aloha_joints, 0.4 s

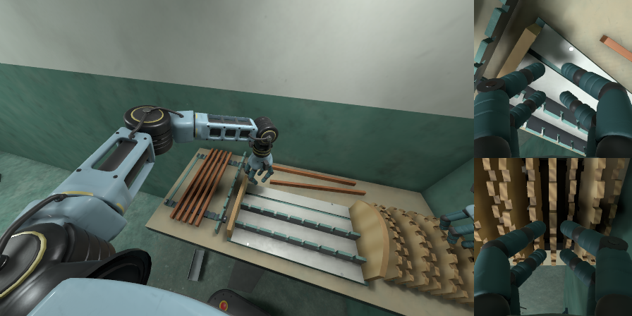R joints 90 64 -94 72 92 -86 91, 523 -453 160, 0 0 -100, 13 -99 0, 15, tips 19 -15 131, 19 16 131, -19 16 131, -19 -16 131. L joints 92 29 -103 83 -86 78 8, 521 119 120, -2 -1 -100, 70 -72 -1, 16, tips 19 16 131, 19 -16 131, -19 -16 131, -19 16 131. Torso joints 755. Base. Camera 129 32 618, 65 29 -70, 41 -91 0
[1.601, 0.504, -1.803, 1.450, -1.500, 1.363, 0.132, 0.14, 0.019, 0.016, 0.131, 0.019, -0.016, 0.131, -0.019, -0.016, 0.131, -0.019, 0.016, 0.131, 1.577, 1.112, -1.647, 1.260, 1.598, -1.505, 1.586, 0.13, 0.019, -0.015, 0.131, 0.019, 0.016, 0.131, -0.019, 0.016, 0.131, -0.019, -0.016, 0.131, 0.755, 0.000, 0.000, 0.000]

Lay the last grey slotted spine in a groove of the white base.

[1.599, 0.589, -1.793, 1.365, -1.503, 1.380, -0.388, 0.14, 0.019, 0.016, 0.131, 0.019, -0.016, 0.131, -0.019, -0.015, 0.131, -0.019, 0.016, 0.131, 1.577, 1.112, -1.647, 1.260, 1.598, -1.505, 1.586, 0.13, 0.019, -0.015, 0.131, 0.019, 0.016, 0.131, -0.019, 0.016, 0.131, -0.019, -0.016, 0.131, 0.755, 0.000, 0.000, 0.000]
